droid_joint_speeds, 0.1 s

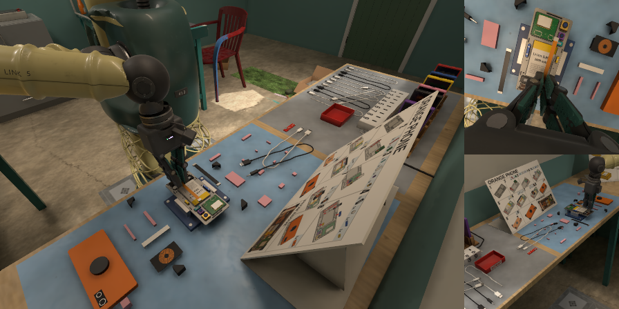R joints 142 60 47 129 -75 -76 59, 578 -279 71, 13 0 -99, 0 -100 0, 7. Torso joints 419. Base. Camera 948 -449 480, -53 52 -67, 70 71 -1

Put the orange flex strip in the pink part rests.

[0.21, 0.46, -0.12, 0.18, -0.11, -0.26, -0.16, 1.00, 0.000, 0.000, 0.000, 0.00]
